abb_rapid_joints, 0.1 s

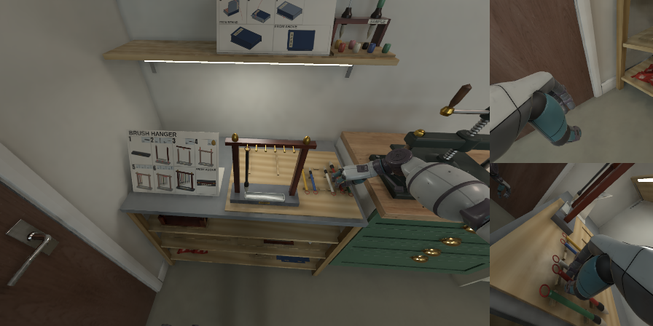R joints 45 58 -44 69 115 -61 -101, 686 -478 843, 28 10 -96, 16 97 15, 7, tips 21 44 154, 29 71 155, 6 72 155. L joints -6 24 -43 67 -42 -61 155, 215 324 365, 25 1 -97, -25 -97 -7, 40, tips 21 -27 153, 30 -88 154, 6 -88 155. Torso joints 553. Base. Camera 132 -3 1537, 72 -2 -70, -3 -100 0
T_ROB_R: MoveAbsJ [45.4,57.7,-43.8,68.9,115.2,-60.8,-100.5], vmax, fine, tool0;
T_ROB_R: g_MoveTo 7.4;
T_ROB_R: Set_thumb [21.0,43.8,153.9];
T_ROB_R: Set_index [29.5,70.8,154.8];
T_ROB_R: Set_middle [5.8,72.3,154.8];
T_ROB_L: MoveAbsJ [-5.9,23.6,-42.9,67.5,-42.1,-61.2,155.1], vmax, fine, tool0;
T_ROB_L: g_MoveTo 40.4;
T_ROB_L: Set_thumb [21.4,-27.4,153.4];
T_ROB_L: Set_index [29.7,-88.5,154.4];
T_ROB_L: Set_middle [6.0,-87.9,154.9];
Set_torso [553.1];
Set_base [0.0,0.0,0.0];

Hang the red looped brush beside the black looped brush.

T_ROB_R: MoveAbsJ [42.7,61.0,-41.9,73.8,120.4,-55.4,-94.5], vmax, fine, tool0;
T_ROB_R: g_MoveTo 0.0;
T_ROB_R: Set_thumb [22.0,52.9,150.9];
T_ROB_R: Set_index [29.2,65.1,152.8];
T_ROB_R: Set_middle [5.6,69.1,153.6];
T_ROB_L: g_MoveTo 40.3;
T_ROB_L: Set_thumb [21.6,-27.3,153.5];
T_ROB_L: Set_index [29.7,-88.0,154.6];
T_ROB_L: Set_middle [5.9,-88.2,154.5];
Set_base [0.0,0.1,0.0];
